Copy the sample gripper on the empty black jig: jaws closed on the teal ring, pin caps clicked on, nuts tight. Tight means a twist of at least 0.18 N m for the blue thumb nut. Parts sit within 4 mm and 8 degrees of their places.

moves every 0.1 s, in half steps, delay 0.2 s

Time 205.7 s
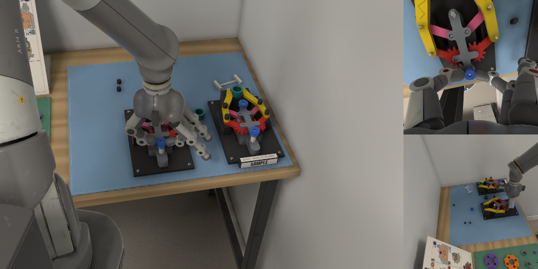C545 R487700439505600500599495485019t500476657i530607671m500518659r470608670e430559398

R500502500498614501500
R500502500498614501500
R499502498500614500500t500507497r500498501
R499502498500614500500
R500502500500614500500
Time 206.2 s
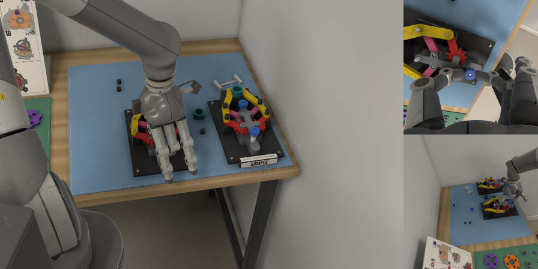C545 R487700439501600495537495407019t500477657i530604673m500519659r470603673e416570406

R500502500498612501500m500489495r500498501
R498502501498604501500
R501502502500590500500t500506498m500490496
R500502500500562500500t500503499m500495498
R500502500500534500500t500499500m500499500r500501499
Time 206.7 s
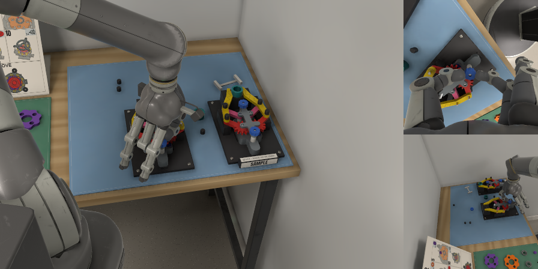C545 R486700439497600496438495422019t500477657i530604673m500519659r470600674e406586413

R500500500500504500500t500498500m500502500
R500500500500478500500t500497500m500502500
R502500499500446500500t500496500m500504500r500501500
R502500499500416500500t500496500
R500498500500400500500t500498500
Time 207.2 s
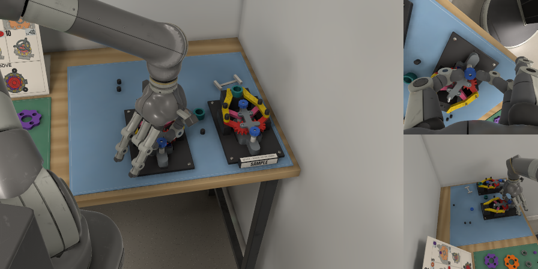C545 R487700439497600497431495428024t500474658i530604673m500521660r470601673e403589414

R502498499500392500500i500509494m500502500r500509494
R502500499500388500500i500514490r500513491
R500500500500388500500t500501500i500515489r500517488
R501498502500388500500i500510492m500501500r500514490
R501498502502388499500i500508493r500510492
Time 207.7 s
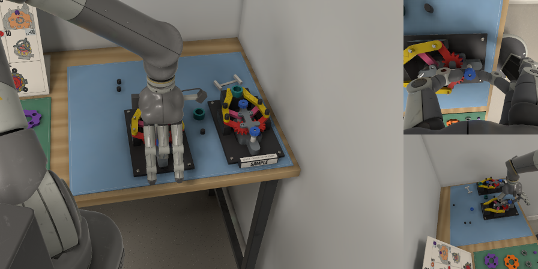C545 R487700439501600495524495403030t500471657i530614666m500525660r470611667e412575408

R502500499502390499500
R500500500500390500500t500502501i500504496m500498500r500503497e546460472
R500498503500402500500t500505501i500502498m500495500
R500498500500422500500m500495500
R499500498500448500500t500499500m500495500
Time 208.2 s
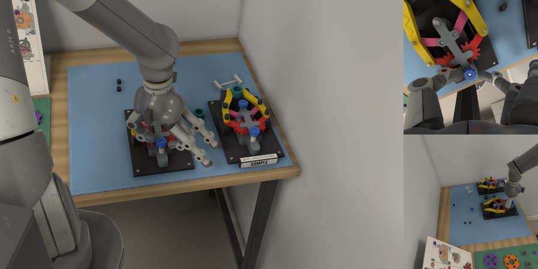C545 R487700439505600499597495475028t500473658i530624657m500525660r470624657e426562400

R500500500500472500500m500495500
R500502500500494500500t500501498i500499501m500497498r500499501
R500502500500516500500t500505497i500495504m500494496r500494505
R499502498500546500500t500508497i500493506m500491495r500493506
R499502498500574500500i500492506r500492506
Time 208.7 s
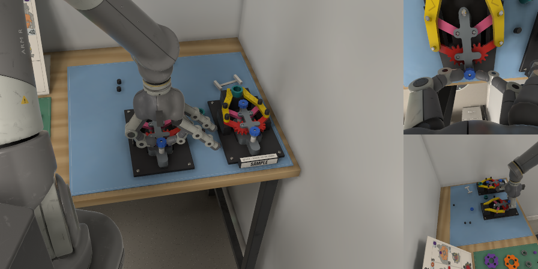C545 R487700439505600501600495507022t500474658i530624657m500519660r470624657e432557397

R500500500500594500500t500508497i500492506m500490496r500492506
R502500499500608500500i500492506r500492506
R500500500500612500500i500492505r500492505
R500500500500612500500i500492505r500492505e447554533
R500500500500612500500i500492505r500492505
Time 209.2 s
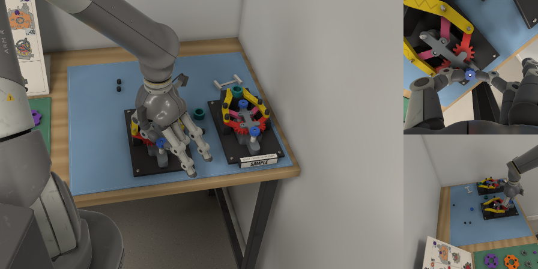C545 R487700439504600497579495439019t500477657i530613666m500519659r470613666e422565403

R500500500500614500500t500507497i500492505r500492505
R500500500498614501500i500492504r500492504
R500500500498612501500i500491504r500493504
R498500501500602500500r500494503
R500500500500588500500
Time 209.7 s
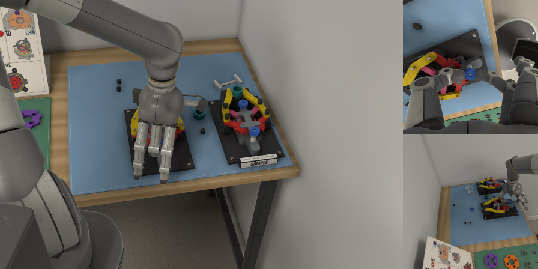C545 R487700439499600495482495402019t500477657i530601673m500519659r470601673e409580411

R500500500500562500500
R500502500500534500500
R500500500500514500500
hold
hold
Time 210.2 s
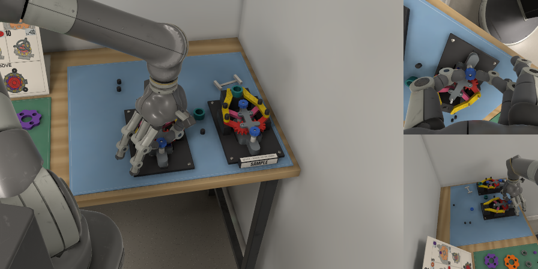C545 R486700439496600497421495439019t500477657i530595676m500519660r470595676e403591415

Rt500504498m500493497
Rt500501500m500498500
Rt500499500m500501500
Rt500497500m500502500
Rt500496500m500503500
Rt500495500m500504499
Rt500497500i500502499m500504500r500502499
R502500499500496500500t500499500i500513493r500514492
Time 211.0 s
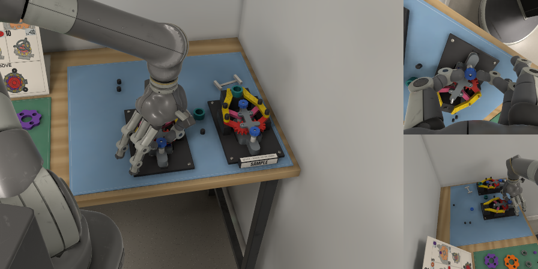C545 R486700439496600497421495439024t500474658i530595676m500522660r470595676e403591415

R502498499500482500500i500520489r500519489
R500498497500460500500i500517490r500519488
R500498497500432500500i500516489r500516489
R502500499500408500500r500511492
R501500502500396500500i500508494r500507494
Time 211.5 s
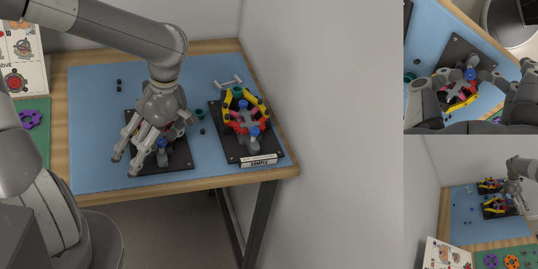C545 R487700439496600496432495427031t500472657i530612666m500525660r470613666e404589414

R501498502500390500500i500504496
R500498500500388500500r500502498
R500500500500388500500i500501499r500504496
R502500499500388500500
R502498499500388500500i500501500
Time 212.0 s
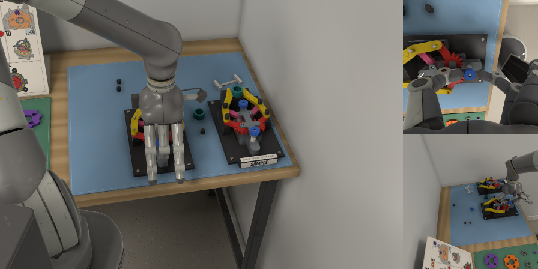C545 R487700439501600495524495403031t500472657i530623658m500526660r470622660e413574408

R500498500502390499500
R500500500503396500500t500505500m500495500r500503497
R500500500500412500500
R501498502500434500500m500495500
R498498501500460500500t500498500m500495500
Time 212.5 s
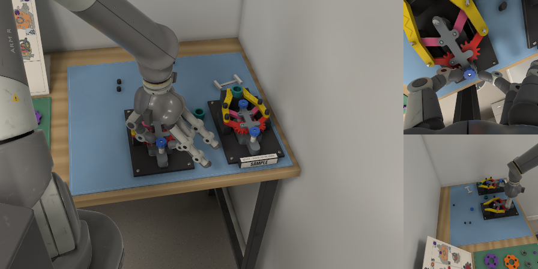C545 R487700439505600499597495475029t500473657i530625657m500525660r470622660e428560399

R500500500500480500500t500499500m500499499
R500502500500492500500t500505497i500497502m500491495r500501499
R500502500500502500500t500511495i500494505m500484491r500498502
R500502500500512500500t500513494i500493506m500481489r500494505e489508506
R500500500500526500500i500492506m500482490r500492506
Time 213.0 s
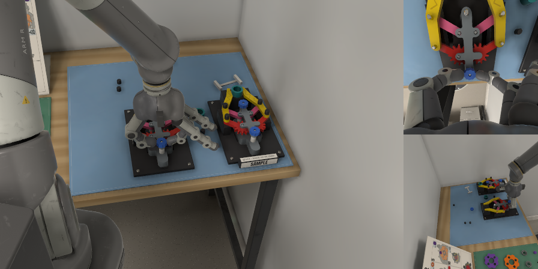C545 R487700439505600501599495512021t500475657i530624658m500519659r470621661e433557397

R499500498500548500500t500513494i500492506m500481490r500492506
R500500497500564500500i500492506r500494504
R502498499500566500500i500492505r500495503
R502500499500562500500i500492505m500480490r500495503
R502500499500560500500i500492505r500494503
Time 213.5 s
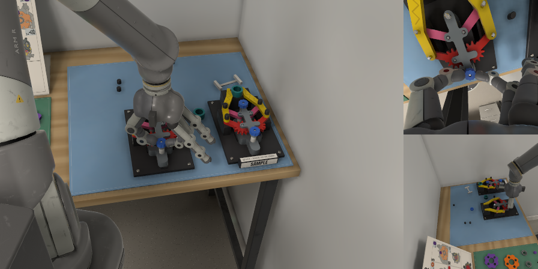C545 R487700439505600499597495477018t500477657i530612667m500518658r470611668e427560399

R500500500500558500500i500492505r500494503
R500500500500556500500r500494503e469528519
R500500500500550500500i500497501r500494503
R500500500500536500500i500499500r500494503
R502500499500524500500
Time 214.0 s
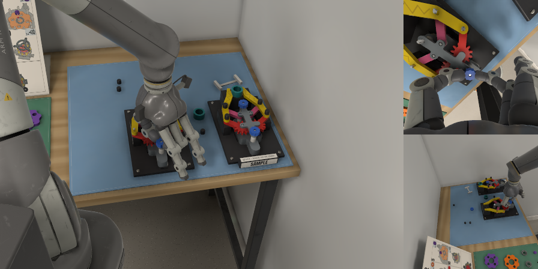C545 R487700439504600497573495431018t500477657i530601674m500518659r470603673e419567404

Ri500497501r500496501
hold
Ri500496501
hold
Rt500508497m500487494
